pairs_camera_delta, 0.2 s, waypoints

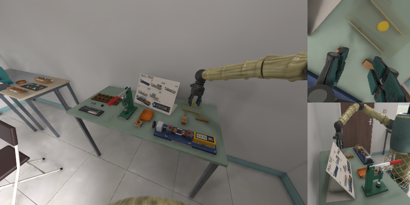R 330 4 841, -1 82 57, 100 1 0, 52. Base. Camera 626, 0 -82 -57

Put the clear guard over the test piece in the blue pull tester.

position x=+23 y=-34 z=+48 rotation rx=+0.1 ry=+14.5 rz=+9.9 | base forward=+0 left=+0 turn_left=+0.0
